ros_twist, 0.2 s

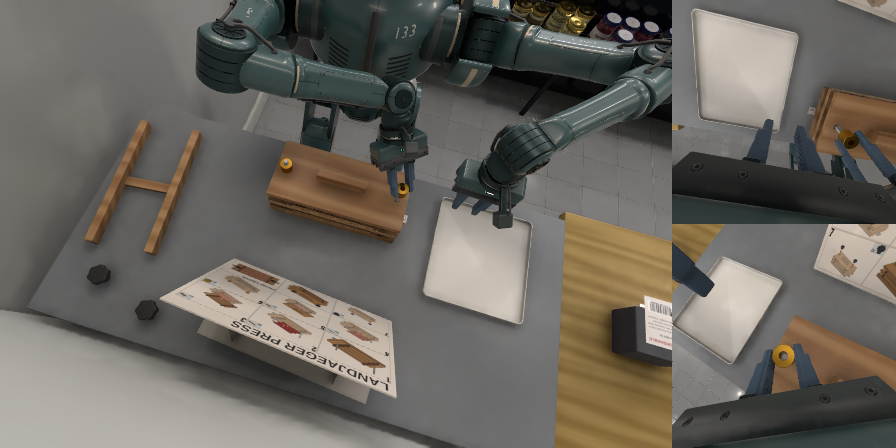R 350 131 150, 46 32 -83, 58 -82 0, 27. L 387 258 201, 0 0 -100, -12 -99 0, 30. Base. Camera 729 18 835, -36 -2 -93, -20 98 6

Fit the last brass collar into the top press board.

right_twist: {linear: {x: 0.001, y: 0.000, z: -0.032}, angular: {x: 0.00, y: 0.00, z: 0.00}}
right_gripper: {position: 0.001}
left_twist: {linear: {x: 0.000, y: 0.000, z: 0.000}, angular: {x: 0.00, y: 0.00, z: 0.00}}
left_gripper: {position: 0.030}
cmd_vel: {linear: {x: 0.000, y: 0.000}, angular: {z: 0.00}}
